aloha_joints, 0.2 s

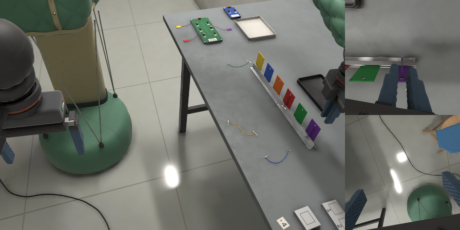R joints 94 9 -79 73 -90 101 -117, 872 132 259, 0 0 -100, 0 -100 0, 110. L joints -49 112 29 75 111 -72 -99, 750 808 102, 1 0 -100, 100 -10 1, 13. Torso joints 585. Camera 1208 295 695, -66 12 -74, 17 99 2
[-0.856, 1.963, 0.500, 1.307, 1.933, -1.256, -1.736, 0.12, 1.632, 0.164, -1.384, 1.266, -1.578, 1.770, -2.035, 1.00, 0.585]

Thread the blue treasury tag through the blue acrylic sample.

[-0.839, 1.977, 0.514, 1.378, 1.918, -1.263, -1.803, 0.12, 1.632, 0.162, -1.384, 1.262, -1.579, 1.770, -2.037, 1.00, 0.585]
